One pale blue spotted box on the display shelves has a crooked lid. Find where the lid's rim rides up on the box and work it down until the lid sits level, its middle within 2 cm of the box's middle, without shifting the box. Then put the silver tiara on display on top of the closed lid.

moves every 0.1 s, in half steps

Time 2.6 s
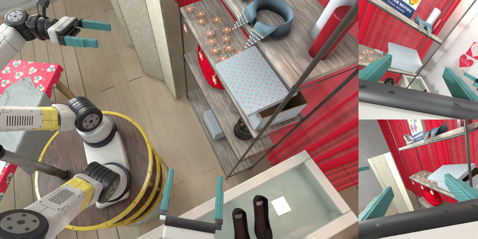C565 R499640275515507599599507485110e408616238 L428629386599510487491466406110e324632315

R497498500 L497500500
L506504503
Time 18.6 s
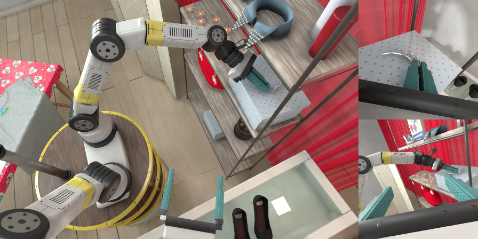C565 R499640275515507599599507485110e408616238 L568680360574551456449500414006e432626376

L500502500500500500500
hold
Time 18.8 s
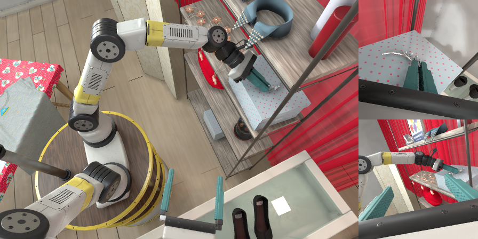C565 R499640275515507599599507485110e408616238 L569680360574551456449500414006e433626376

hold
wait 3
L494500503
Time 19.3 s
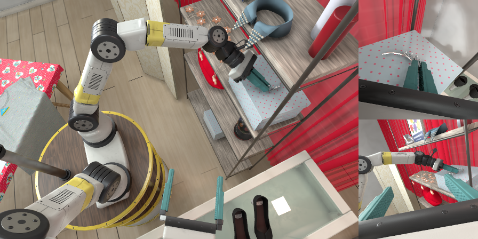C565 R499640275515507599599507485110e408616238 L569680360574551456449500414006e433626376

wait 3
L497500503500500500534
hold
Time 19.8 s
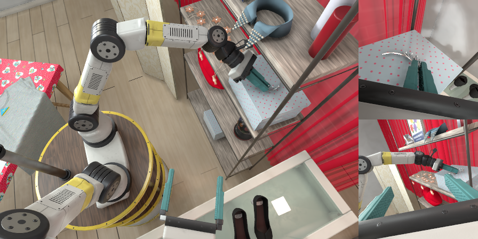C565 R499640275515507599599507485110e408616238 L568680360574552456449500414006e433626376

hold
hold
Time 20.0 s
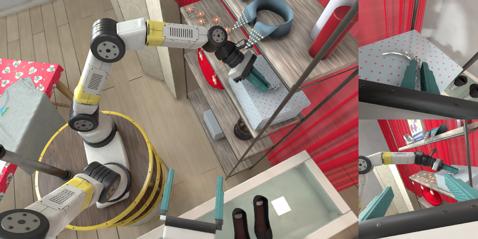C565 R499640275515507599599507485110e408616238 L568680360573552456449500414023e433626376

hold
hold
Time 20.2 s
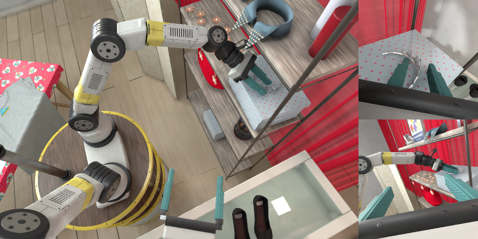C565 R499640275515507599599507485110e408616238 L568680360574552456449500414040e433626376

L491494503
L482490510499500499500
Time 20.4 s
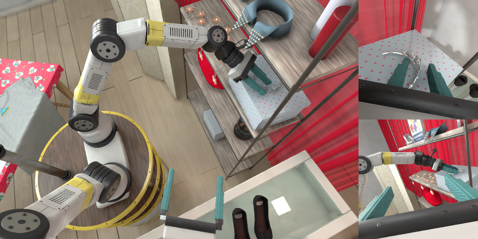C565 R499640275515507599599507485110e408616238 L568680360574552456449500414040e432626376

L467484518497500497500
L453478526496500496500
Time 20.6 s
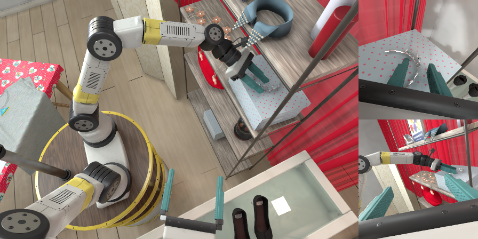C565 R499640275515507599599507485110e408616238 L565679362574550456449500414040e429624378

L440476533497500494500
L430480537
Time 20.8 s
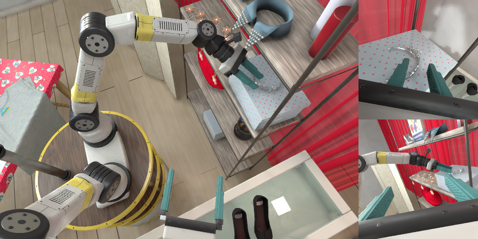C565 R499640275515507599599507485110e408616238 L559676365575548455449500414040e423621379

L423486539
L416492540500500503500
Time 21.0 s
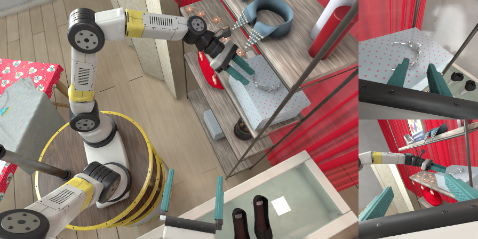C565 R499640275515507599599507485110e408616238 L553675368576548455449500414040e416618380

L412498542501500504500
L409500542503502506500
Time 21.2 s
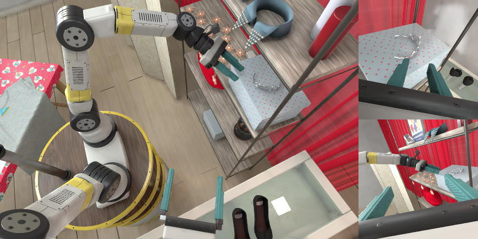C565 R499640275515507599599507485110e408616238 L541674374575549456449500414040e409615380

L416500537503502506500
L426500533503500506500
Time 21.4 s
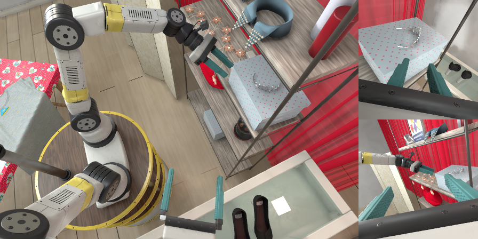C565 R499640275515507599599507485110e408616238 L532674378574551456449500414040e402613379

L443502528
L462500518501502504500
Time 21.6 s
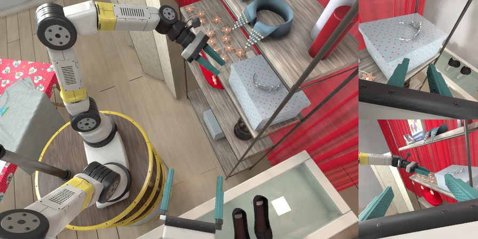C565 R499640275515507599599507485110e408616238 L526674381574552457450500414040e398612378

L477500511
hold
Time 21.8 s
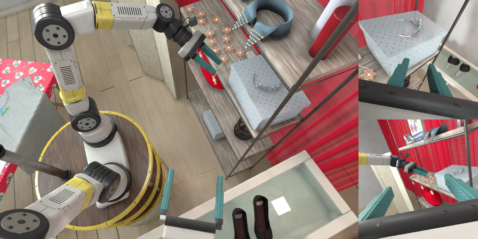C565 R499640275515507599599507485110e408616238 L523675382573553456449500414040e396611378

hold
L497498500
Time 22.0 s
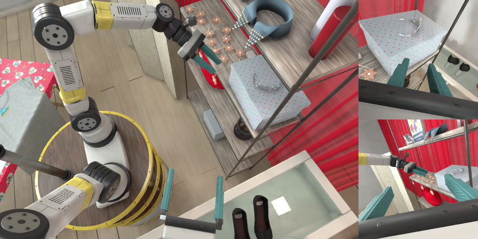C565 R499640275515507599599507485110e408616238 L523675382573553456449500414040e396611378

hold
hold
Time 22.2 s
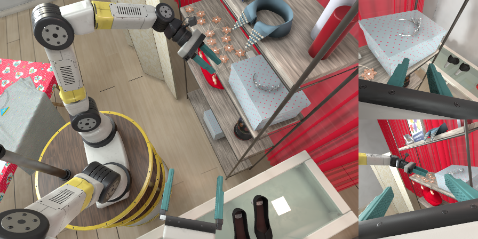C565 R499640275515507599599507485110e408616238 L523675382573553456449500414040e396611378

hold
hold
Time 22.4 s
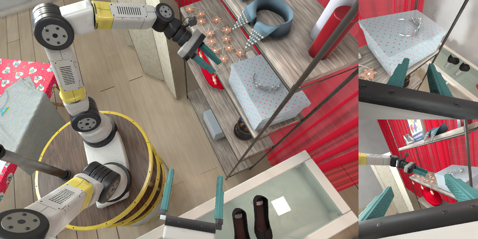C565 R499640275515507599599507485110e408616238 L523675382573553456449500414040e396611378

hold
hold
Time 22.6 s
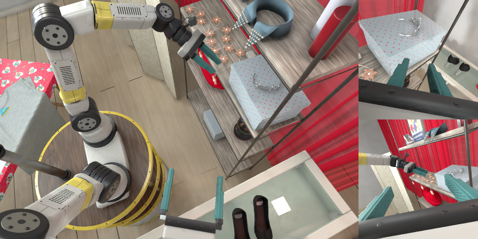C565 R499640275515507599599507485110e408616238 L523675382573553456449500414040e396611378

done
